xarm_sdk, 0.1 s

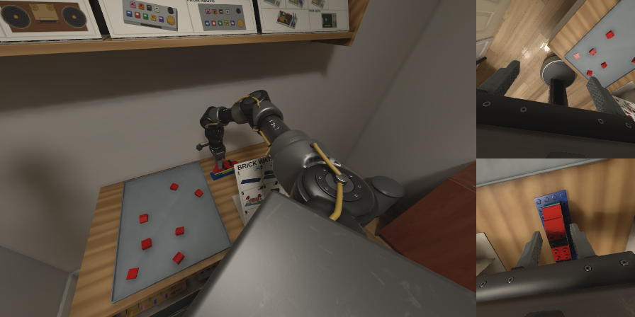R 565 -528 84, 0 0 -100, 89 -46 1, 46. L 586 186 483, 0 0 -100, 0 -100 0, 110. Base. Head -54 41. Camera 100 -69 691, 44 -61 -66, -81 -58 0
right.set_servo_cartesian([564.7, -528.3, 83.9, 179.7, 0.0, 62.9])
right.set_gripper_position(358)
left.set_servo_cartesian([586.2, 185.5, 483.1, -180.0, 0.1, 0.0])
left.set_gripper_position(850)
base.move(0.0, 0.0, 0.0)
head.move(-54.4, 41.3)

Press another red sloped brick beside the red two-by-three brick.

right.set_servo_cartesian([566.7, -524.0, 104.2, 180.0, -0.1, 59.7])
left.set_servo_cartesian([585.5, 185.9, 483.3, -180.0, 0.1, 0.0])
head.move(-54.3, 41.3)
